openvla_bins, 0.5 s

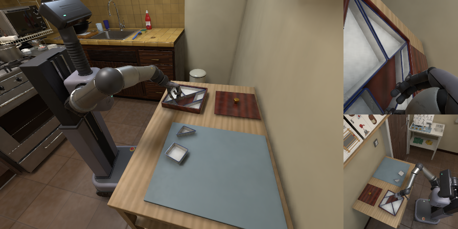R 21 -99 887, 20 86 46, 91 -34 25, 16, tips 13 25 104, 20 54 105, 5 54 105, -9 34 55. Base. Camera 577, -5 -75 -66

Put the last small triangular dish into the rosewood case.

132 153 92 159 191 126 51 128 128 128 128 128 128 128 128 128 128 128 128 128 128 128
